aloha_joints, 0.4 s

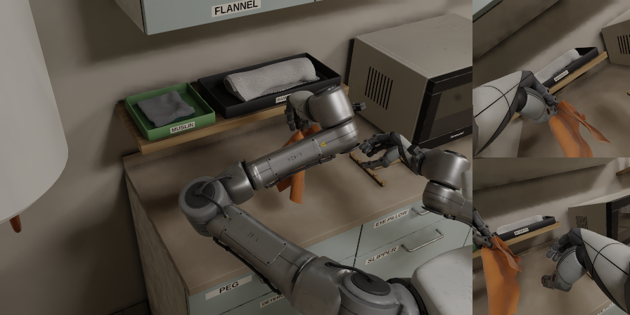R joints 46 29 -44 138 4 -94 111, 588 -17 222, 46 67 -58, 88 -43 20, 40, tips 14 23 134, 25 79 136, 6 79 135, -12 79 132. L joints 74 50 -46 124 41 -104 81, 662 140 297, 32 -3 -95, -94 -16 -31, 0, tips 18 -45 133, 27 -56 136, 9 -54 136, -11 -51 132. Torso joints 662. Base. Camera -330 543 996, 78 -18 -61, -23 -97 -1
[1.284, 0.867, -0.795, 2.168, 0.714, -1.820, 1.421, 0.00, 0.018, -0.045, 0.133, 0.027, -0.056, 0.136, 0.009, -0.054, 0.136, -0.011, -0.051, 0.132, 0.799, 0.501, -0.761, 2.408, 0.067, -1.644, 1.937, 0.39, 0.014, 0.023, 0.134, 0.025, 0.079, 0.136, 0.006, 0.079, 0.135, -0.012, 0.079, 0.132, 0.662, 0.000, 0.000, 0.000]

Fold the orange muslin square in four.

[1.283, 0.867, -0.796, 2.168, 0.713, -1.819, 1.421, 0.00, 0.023, -0.083, 0.113, 0.018, -0.030, 0.123, 0.005, -0.040, 0.128, -0.011, -0.051, 0.132, 0.818, 0.339, -0.890, 2.324, -0.214, -1.754, 2.076, 0.39, 0.014, 0.023, 0.134, 0.025, 0.078, 0.136, 0.006, 0.079, 0.135, -0.012, 0.079, 0.132, 0.662, 0.000, 0.000, 0.000]
